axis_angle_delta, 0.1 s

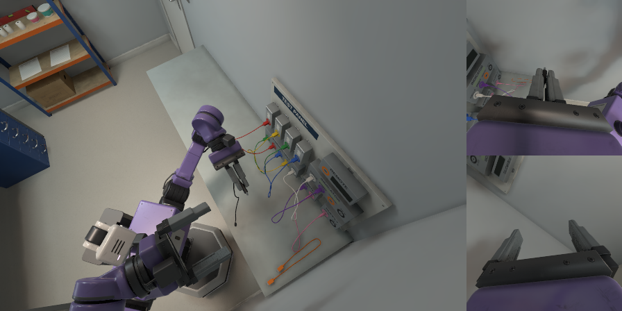R 406 62 784, 71 69 -16, -43 60 68, 94. L 406 231 583, 58 -64 -50, -74 -68 0, 10. Base. Camera 510 17 1235, -21 41 -89, 97 23 -12

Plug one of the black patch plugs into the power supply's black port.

right position: 0.0 0.0 0.0
left position: 0.0 0.0 0.0; gripper: 0.0
base: 0.0 0.0 0.0
